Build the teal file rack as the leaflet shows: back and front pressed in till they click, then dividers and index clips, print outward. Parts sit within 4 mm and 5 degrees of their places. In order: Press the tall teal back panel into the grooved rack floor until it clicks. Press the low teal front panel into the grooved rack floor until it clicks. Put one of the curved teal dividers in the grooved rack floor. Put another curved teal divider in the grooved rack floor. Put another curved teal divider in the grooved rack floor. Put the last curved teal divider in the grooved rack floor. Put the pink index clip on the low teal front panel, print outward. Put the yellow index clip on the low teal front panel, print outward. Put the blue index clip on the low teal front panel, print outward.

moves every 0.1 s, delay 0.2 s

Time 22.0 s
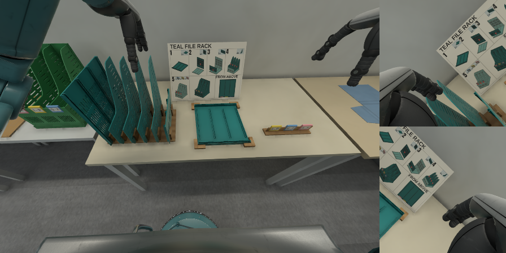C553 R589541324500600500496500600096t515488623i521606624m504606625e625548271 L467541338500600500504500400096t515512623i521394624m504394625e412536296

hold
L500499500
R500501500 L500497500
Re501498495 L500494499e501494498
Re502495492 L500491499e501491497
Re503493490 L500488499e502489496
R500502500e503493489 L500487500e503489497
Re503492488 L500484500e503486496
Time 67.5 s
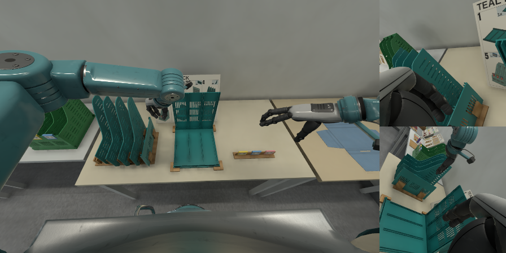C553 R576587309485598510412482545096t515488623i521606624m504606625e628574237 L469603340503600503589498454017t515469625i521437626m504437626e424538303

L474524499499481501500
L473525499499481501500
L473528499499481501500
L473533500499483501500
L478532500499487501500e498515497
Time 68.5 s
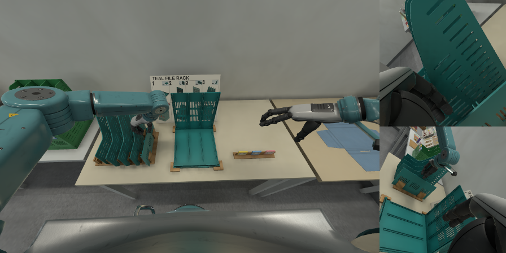C553 R576587309485598510412482545096t515488623i521606624m504606625e629574236 L447629338500600500600500503017t515469625i521437626m504437626e418554299

L500500500
L500501500
L500507500
L500514500
L500526499
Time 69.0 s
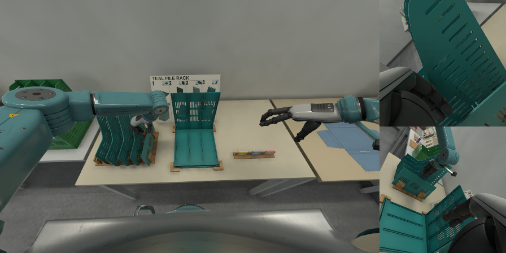C553 R576587309485598510412482545096t515488623i521606624m504606625e629574237 L446629338500600500600500504017t515469625i521437626m504437626e418554299

L500534500
L500540500
L499540500
L499536499e514518496
L499529500e513514497
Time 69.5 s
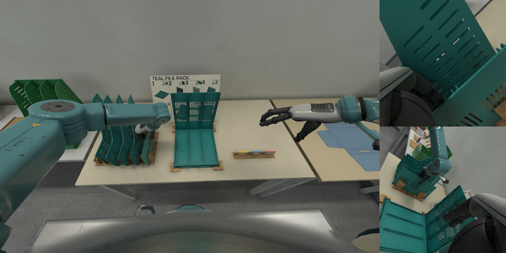C553 R576587309485598510412482545096t515488623i521606624m504606625e629574237 L446645338500600500600500504017t515469625i521437626m504437626e423563298

L500520500
L500514500t500496500i500504500m500504500
L500507500t500494500i500506500m500506500
L500504500i500506500m500506500
Lt500495500i500506500m500506500
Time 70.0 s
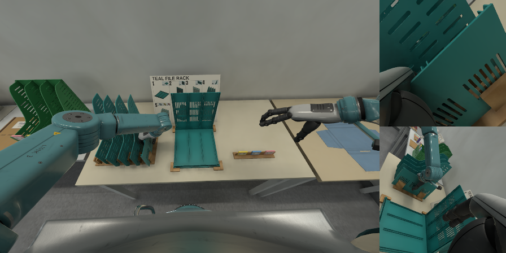C553 R576587309485598510412482545096t515488623i521606624m504606625e628574236 L446657338500600500600500504016t515469625i521438626m504437626e428570296

Lt500495500i500506500m500506500
Lt500495500i500507500m500506500
Lt500495500m500505499
Lt501496498i500504498m500502498
Lt501489496i500508497m500504497
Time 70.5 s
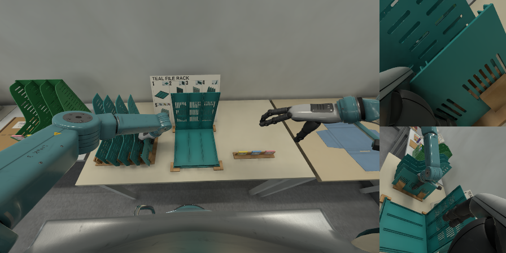C553 R576587309485598510412482545096t515488623i521606624m504606625e628574237 L446657338500600500600500504000t515462625i521446626m504446627e428570297

Lt502483493i499511495m500506497
Lt502483493m500506497
L501503500t502482493i499512495m500507497
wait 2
L501494499
L501484500
L501468501
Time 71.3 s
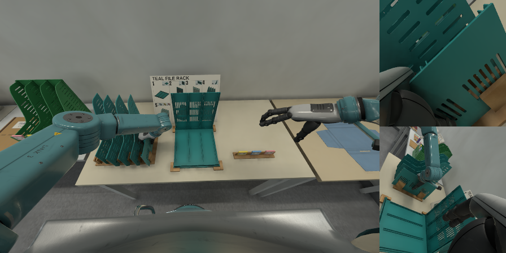C553 R576587309485598510412482545096t515488623i521606624m504606625e628574237 L446657339500600500600500504000t515460624i522448626m503447626e428570297

L501459500e484475506
L501462500
L500473500
L499486500
L500495500
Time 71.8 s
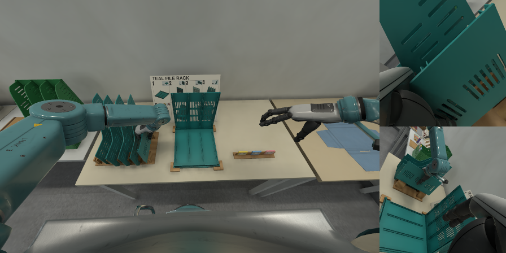C553 R576587309485598510412482545096t515488623i521606624m504606625e629574237 L446643338500600501600500503000t515460624i522448626m503447626e422562298

hold
hold
L504500498500503500500
L509500495500506500500
L516501492500511500500
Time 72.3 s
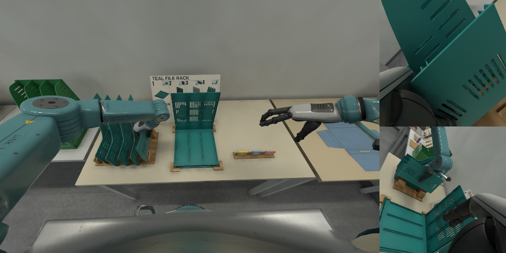C553 R576587309485598510412482545096t515488623i521606624m504606625e629574236 L446639338500600500600500503000t515460624i522448626m503447626e421560299

L522501490500515500500
L526501489500518500500
L527501488500519500500e509497503
L527502487499519499500e510497503
L528502487499519499500e510498503
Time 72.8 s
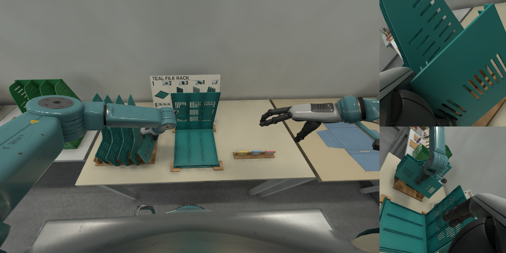C553 R576587309485598510412482545096t515488623i521606624m504606625e629574237 L456640334500600500598500479000t515460624i522448626m503447626e423560299

L528502487500519499500i498513494m501507496
L528501488500519500500
L528501488500519500500
L528502488500519500500
L527502487500519499500
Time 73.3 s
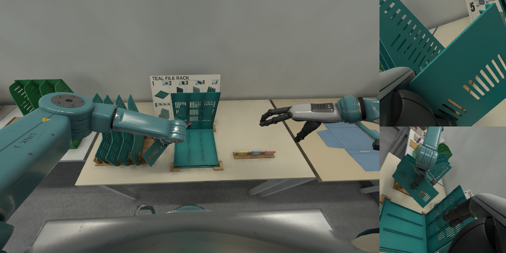C553 R576587309485598510412482545096t515488623i521606624m504606625e629574236 L471641327500600499585499447000t515461624i523449625m504448626e428559300

L527501487500519499500e509506499
L527501487500520500500e509507499
L528502487499520500500e512504500
L528502488499519499500
L528501488500519499500e511505499
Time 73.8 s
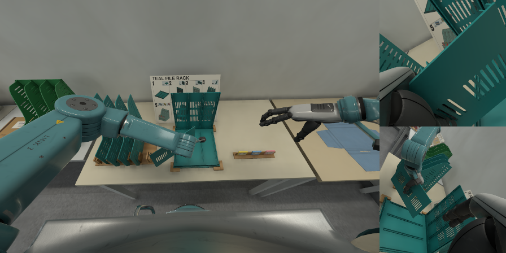C553 R576587309485598510412482545096t515488623i521606624m504606625e629574237 L484641321501600499564499423000t515461624i523449625m504448626e434562301

L527501487500519499500e509509497
L527502487500519499500
L527502488500519500500
L528503488500519500500e510510496
L526510489500518499500e507518493
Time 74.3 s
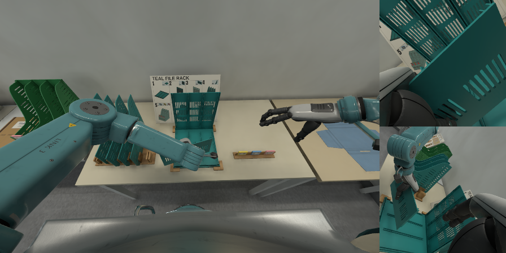C553 R576587309485598510412482545096t515488623i521606624m504606625e629574237 L498643315501600498534498406000t515461624i523449625m504448626e440564300

L523518489500516499500e505524490
L514521493500511500500e505520491
L506519497
L501512499500501499500
L500504500
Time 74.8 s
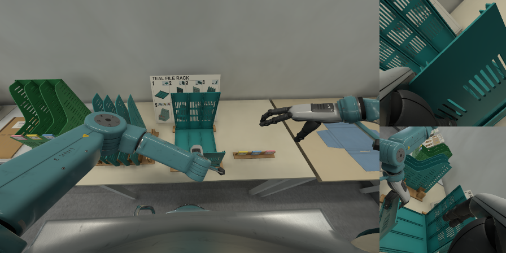C553 R576587309485598510412482545096t515488623i521606624m504606625e629574236 L510650309500600498505498400000t515461624i523449625m504448626e445572297

hold
hold
L499501501500499500500
L499502501
L499504501500499500500
L500504500
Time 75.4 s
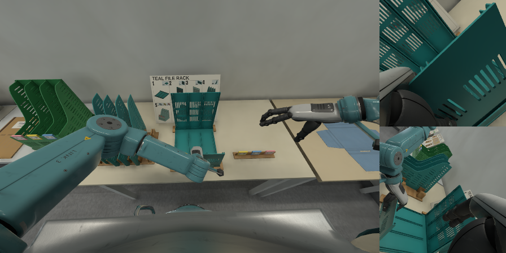C553 R576587309485598510412482545096t515488623i521606624m504606625e629574237 L510652309501600498505498400000t515461624i523449625m504448626e445574296

L500504500
L500504500e499507496
L500505500e498510494
L500506500e498510494
L500504500
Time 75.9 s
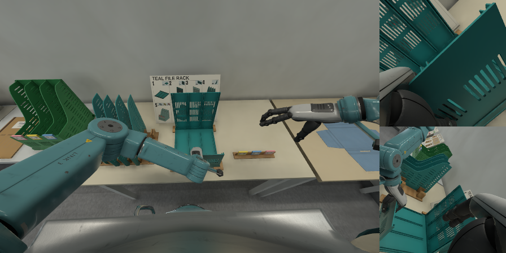C553 R576587309485598510412482545096t515488623i521606624m504606625e629574237 L510655309501600498505498400000t515461624i523449625m504448626e445576295

hold
hold
L500503500
L500507500501500501500
L500509499
L500508499
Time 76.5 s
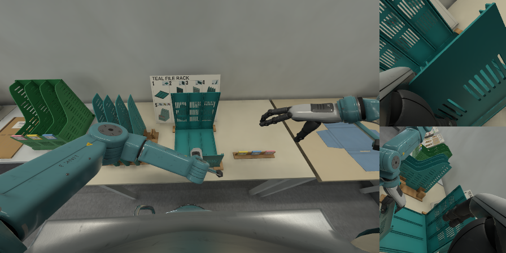C553 R576587309485598510412482545096t515488623i521606624m504606625e629574236 L510657309501600498506498400000t515461624i523449625m504448626e444579293

hold
hold
L499503500
L499500499
L499497499
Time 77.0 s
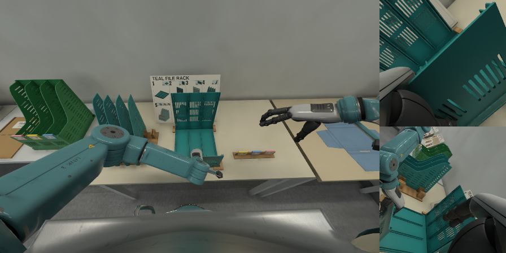C553 R576587309485598510412482545096t515488623i521606624m504606625e629574237 L510658310500600499506499400000t515461624i523449625m504448625e445580292

L500496500
L500495500
Lt503481493i497512495
hold
hold
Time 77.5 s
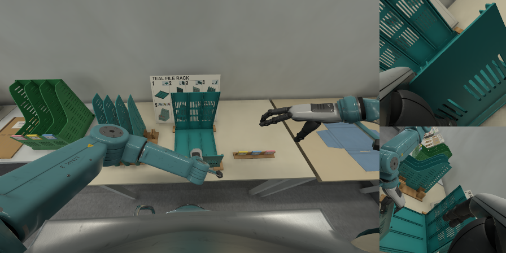C553 R576587309485598510412482545096t515488623i521606624m504606625e629574236 L510657309500600499506499400000t516461624i523449625m504448625e444580292

L500502500
L500504500t502485495i498509497m501505498
Lt501495498i499503499m500502499
L500500500t500501500i500499500m500499500
Lt500501500i501499500m500499500
Lt500501500i501498500m500498500
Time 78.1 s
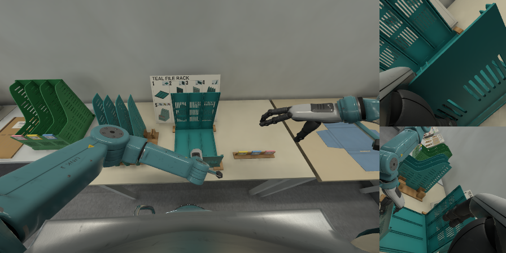C553 R576587309485598510412482545096t515488623i521606624m504606625e629574237 L510658309500600499505499400000t516461625i521448626m504447626e445580292

Lt500502500i500497500m500497500
Lt500505500i500493500m500493500
Lt500508500i500490500m500491500
Lt500505500i499492500
hold
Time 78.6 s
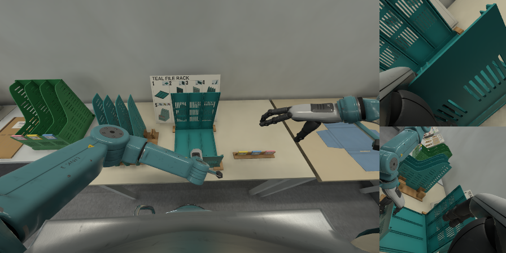C553 R576587309485598510412482545096t515488623i521606624m504606625e629574237 L510658309500600499506499400006t515465625i522444626m504444626e445580292

hold
L500492500
L500481500
L500466500e495482511
L500454500e495476514
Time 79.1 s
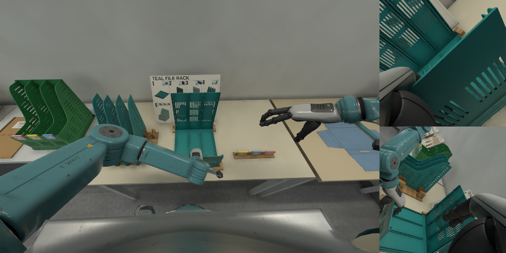C553 R576587309485598510412482545096t515488623i521606624m504606625e629574237 L510657309500600499506499400018t515470625i521437626m504436626e444580292

L500446501e494473514
L496446501500501501500e491473512
L482456503502506502500e478472511
L467469505503512504500e463472508
L457482507504517505500e452473503
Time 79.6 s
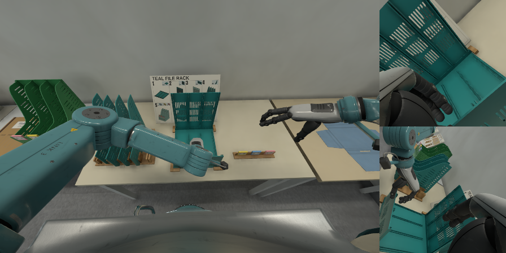C553 R576587309485598510412482545096t515488623i521606624m504606625e628574236 L509634309500600499505499400018t515470625i521436626m504436626e441568298

L453489508504518505500e448473497
L452493507504518505500e446474491
L452493507504518506500e445474486
L452493508505519506500e445474480
L451493508505519505500e446474473
